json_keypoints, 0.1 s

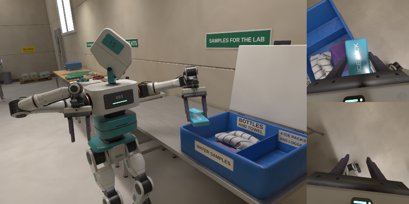R 309 -313 212, 18 -11 -98, -53 -84 0, 69. L 579 245 247, 31 -15 -94, -43 -91 0, 85. Base. Camera 1389 -575 687, -80 53 -28, 57 82 -7
{"right": {"points": [287.1, -300.2, 329.4, 332.5, -275.6, 212.2, 284.7, -351.1, 211.9]}, "left": {"points": [541.9, 262.2, 359.5, 556.7, 197.3, 246.8, 601.3, 292.1, 246.6]}, "base": [0.0, 0.0, 0.000]}

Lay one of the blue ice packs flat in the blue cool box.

{"right": {"points": [287.3, -299.7, 329.4, 332.6, -275.3, 212.2, 284.8, -350.8, 212.0]}, "left": {"points": [541.1, 264.1, 360.3, 557.8, 202.4, 247.7, 598.9, 290.0, 247.5]}, "base": [11.0, 0.0, 0.002]}
